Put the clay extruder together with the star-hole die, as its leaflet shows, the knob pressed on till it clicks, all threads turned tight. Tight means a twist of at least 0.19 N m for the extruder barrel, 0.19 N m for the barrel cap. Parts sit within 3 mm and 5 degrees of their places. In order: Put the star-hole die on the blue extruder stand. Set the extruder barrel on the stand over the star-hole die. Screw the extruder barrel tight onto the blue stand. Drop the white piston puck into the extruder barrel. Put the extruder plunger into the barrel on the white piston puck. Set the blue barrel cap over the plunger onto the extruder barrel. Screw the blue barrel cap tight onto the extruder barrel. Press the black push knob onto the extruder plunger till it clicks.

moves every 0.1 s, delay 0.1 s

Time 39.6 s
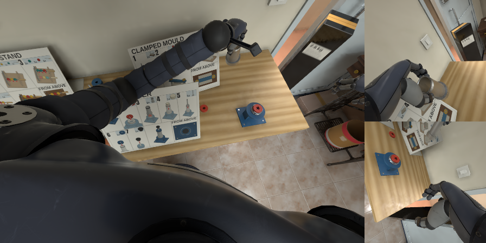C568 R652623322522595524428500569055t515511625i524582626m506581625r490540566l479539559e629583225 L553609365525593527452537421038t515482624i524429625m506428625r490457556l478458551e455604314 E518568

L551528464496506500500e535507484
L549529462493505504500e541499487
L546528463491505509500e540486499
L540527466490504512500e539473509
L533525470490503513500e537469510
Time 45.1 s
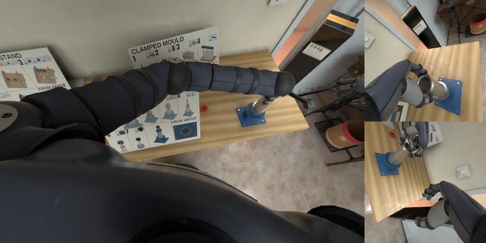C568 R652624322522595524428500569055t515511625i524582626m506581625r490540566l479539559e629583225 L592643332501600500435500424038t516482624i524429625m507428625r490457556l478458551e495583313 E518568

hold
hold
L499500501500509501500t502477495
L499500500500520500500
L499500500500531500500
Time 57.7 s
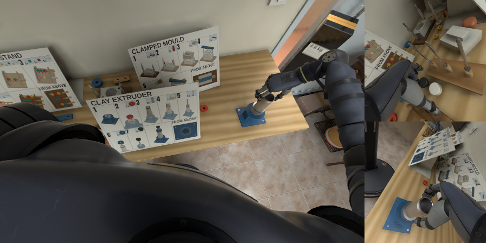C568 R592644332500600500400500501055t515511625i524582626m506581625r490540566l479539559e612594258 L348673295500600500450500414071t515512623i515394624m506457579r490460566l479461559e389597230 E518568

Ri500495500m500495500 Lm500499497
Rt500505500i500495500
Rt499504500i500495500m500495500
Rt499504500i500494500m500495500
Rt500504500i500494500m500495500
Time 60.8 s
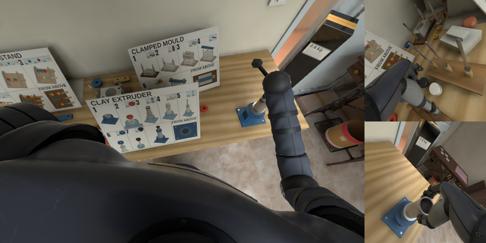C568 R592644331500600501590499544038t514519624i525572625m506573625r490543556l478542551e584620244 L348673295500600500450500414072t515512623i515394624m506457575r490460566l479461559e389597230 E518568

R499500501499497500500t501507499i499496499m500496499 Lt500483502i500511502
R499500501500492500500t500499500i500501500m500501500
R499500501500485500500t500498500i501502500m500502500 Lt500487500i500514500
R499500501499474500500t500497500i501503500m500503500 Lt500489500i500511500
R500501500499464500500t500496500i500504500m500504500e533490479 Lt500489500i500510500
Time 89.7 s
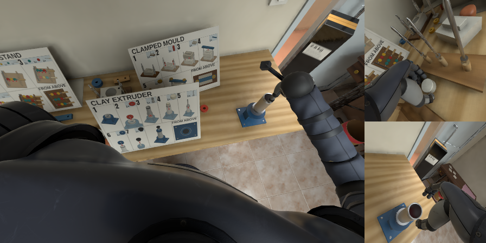C568 R597633331504600507570492571065t513507624i524586626m507587625r490542560l478540554e613603238 L348683295500600500450500414028t515483625i515424626m506457575r490460566l479461559e391601236 E518568

R539493492508468489500r500500502l500500502
R538496493506468488500r500500502
R537498493502470486500
R536499493499471485500r500500502l500500501
R535499495495473486500i499500500r500499501e516459493
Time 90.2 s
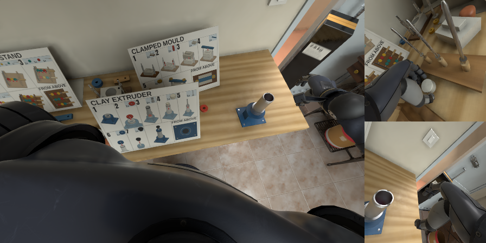C568 R617629328516596522515475596065t515507624i524587626m506587625r490541564l478539558e630582217 L348683295500600501450500414028t515483625i515424626m506457575r490460566l479461559e390601236 E518568

R535498496492476489500r500499501
R533497496491478491500l501500501
R530497496492478492500
R529496496493478494500
R529494495494477495500
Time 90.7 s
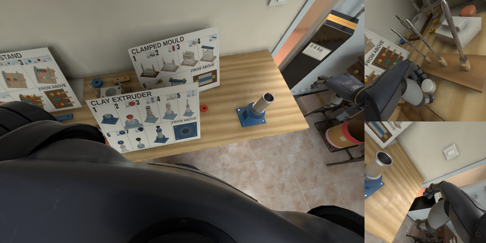C568 R636628325526595519467490594065t515507624i523587625m506587625r490540566l479539559e635566216 L348683295500600500450500414028t515483625i515424626m506457575r490460566l479461559e390601236 E518568

R529493495496476496500
R527492496497477498500
R522492497498480499500
R514494498499487499500
R506497499500494500500
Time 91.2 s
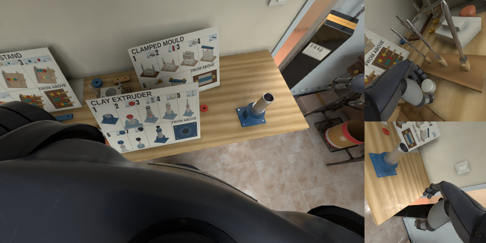C568 R650624323523595523431499573065t515507624i523587625m506587625r490540566l479540560e635566222 L348683295500600500450500414028t515483625i515424626m506457575r490460566l479461559e390601236 E518568

hold
hold
hold
Lt500494500i500505500
hold
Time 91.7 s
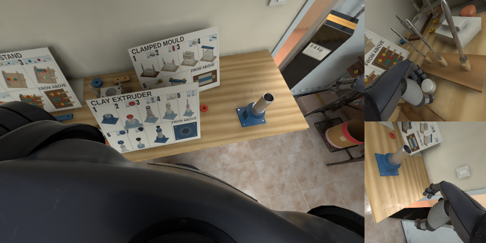C568 R652623322522595524427499569065t515507624i523587625m506587625r490540566l479540560e635567223 L348683295500600500450500414028t515483625i515424626m506457575r490460566l479461559e391601236 E518568

Li500505500
Lt500495500i500506500
Li500506500
Lt500499500i500501500
Lt500496499i500505499m500500499
Lt500491498i501509498m500500497r500499498l500500498
Lt500488497i501512497r500500497
Lm500500497l501500497
L500494502t501487497i502513497m500500497r500500497
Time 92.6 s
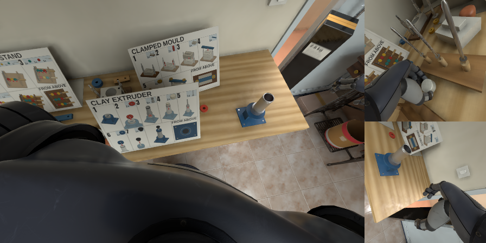C568 R652623322522595524427499569065t515507624i523587625m506587625r490540566l479540560e635567223 L348683295500600500450500414017t515476624i515431626m506457572r490460564l479461558e391601236 E518568

L501483506500501502500m500500497r500500497l501499497
L503473512501501503500m500500497e496489484
L505467518502501504500m500500497r500500497l500500498
L507461525503502506500m500500497l500500498
L509456532504503508500
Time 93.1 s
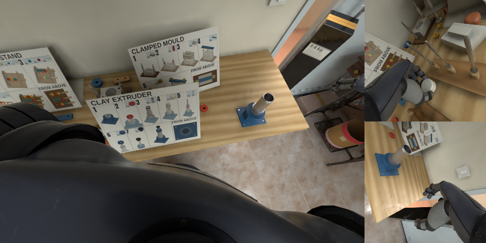C568 R652623322522595524427499569065t515507624i523587625m506587625r490540566l479540560e635567223 L349673300496600502448499414017t515476624i516431626m506456568r490460560l479460554e389597230 E518568

L513453539506503509500m500500497r500499498l500499498
L517450545508504510500
L522451549509505509500
L526454553509505508500m500499498r499499499l500499499
L530459555508505505500
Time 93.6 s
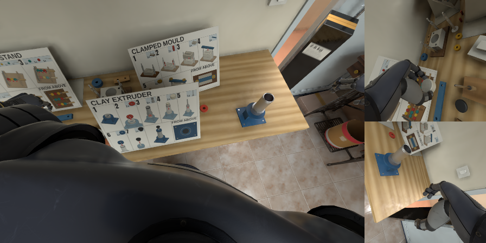C568 R652623322522595524427499569065t515507624i523587625m506587625r490540566l479540560e635567223 L357647323479597515443500418017t515476624i516431626m506456564r491459558l479459552e386592228 E518568

L534463555506505500500
L538467555504506498500m500499500r500499499
L543470554503506497500e485490541
L547473551503506497500e487488542
L552476548503506497500
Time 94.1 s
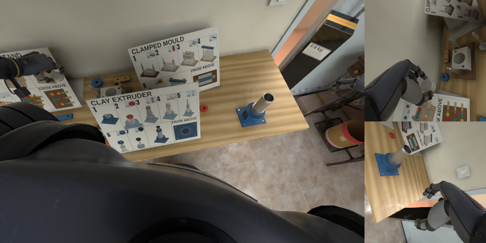C568 R652623322522595524427499569065t515507624i523587625m506587625r490540566l479540560e635567223 L377627353480594526435507425018t515476624i516431626m506455563r490458556l478459551e379589246 E518568

L556480546503506496500
L559483543503506496500
L560486538503505496500
L560489532502505496500t502488498r500499499
L560491528502505496500
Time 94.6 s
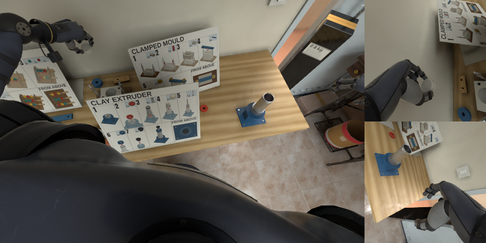C568 R652623322522595524427499569065t515507624i523587625m506587625r490540566l479540560e635567223 L408616378488594532428514433018t515476624i516431626m506455563r490458556l478459551e375581272 E518568

L562492525502505496500
L565494522502505495500e526521538
L570495519502506495500e535532536
L574497515501506495500e541532536
L576498511501506495500
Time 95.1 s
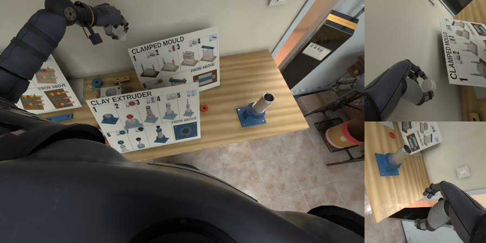C568 R652623322522595524427499569065t515507624i523587625m506587625r490540566l479540560e635567223 L444612391498594535423521440018t516476625i516431626m506455563r490457556l478459551e386585294 E518568

L577499506501506496500
L576500501500506496500
L575502496500506496500
L575503492500505496500
L574503488500505495500
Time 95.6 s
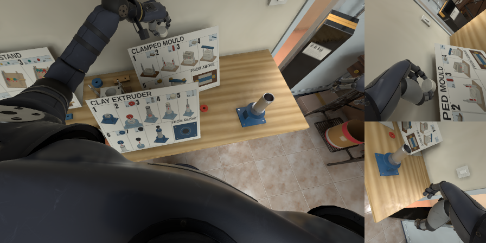C568 R652623322522595524428499569065t515507624i523587625m506587625r490540566l479540560e635567223 L486612393509593535418527449018t516476625i516431626m506455563r490457556l478459551e411597309 E518568

L573505483500505495500
L572506479499505496500
L570507475499506497500
L569508471499506496500
L567509467498505496500
